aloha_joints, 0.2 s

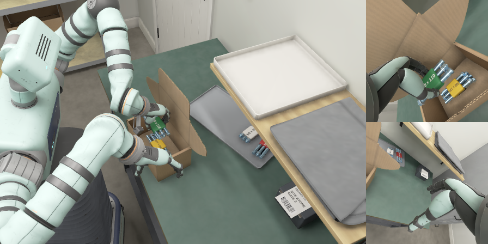R joints 153 96 -104 121 -110 95 -154, 454 -261 1139, 0 0 -100, 100 0 0, 81, tips 13 -10 103, 18 89 104, 3 90 105. L joints 149 32 -111 109 130 -94 149, 450 12 993, -6 11 -99, -88 -47 0, 40, tips 12 -12 105, 18 -65 105, 4 -66 105. Torso joints 165. Base. Camera 480 -701 1856, 5 64 -77, 100 -7 1
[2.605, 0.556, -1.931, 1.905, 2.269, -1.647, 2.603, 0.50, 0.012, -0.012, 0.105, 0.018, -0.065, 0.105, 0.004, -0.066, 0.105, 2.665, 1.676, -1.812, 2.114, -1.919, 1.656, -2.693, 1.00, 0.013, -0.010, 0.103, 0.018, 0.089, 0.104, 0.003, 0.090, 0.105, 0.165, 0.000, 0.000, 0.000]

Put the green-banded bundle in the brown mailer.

[2.583, 0.537, -1.943, 1.918, 2.233, -1.623, 2.629, 0.32, 0.016, -0.048, 0.093, 0.017, -0.042, 0.099, 0.004, -0.052, 0.102, 2.664, 1.676, -1.812, 2.113, -1.918, 1.656, -2.692, 1.00, 0.013, -0.010, 0.103, 0.018, 0.089, 0.104, 0.003, 0.090, 0.105, 0.165, 0.000, 0.000, 0.000]
